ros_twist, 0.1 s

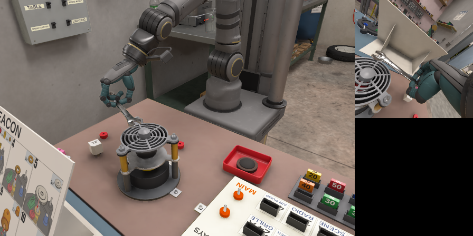R 524 -22 169, 17 7 -98, 93 -34 14, 0, tips 15 31 89, 15 48 92, 5 28 69. Base. Camera 852 441 470, -65 -55 -52, -64 77 -2

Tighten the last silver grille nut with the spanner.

twist: {linear: {x: -0.172, y: 0.084, z: -0.013}, angular: {x: -0.03, y: -0.02, z: -0.48}}
gripper: {position: 0.000}
thumb: {thumb_x: 0.000, thumb_y: 0.000, thumb_z: 0.000}
index: {index_x: 0.000, index_y: 0.000, index_z: 0.000}
middle: {middle_x: 0.000, middle_y: 0.000, middle_z: 0.000}
cmd_vel: {linear: {x: 0.000, y: 0.000}, angular: {z: 0.00}}
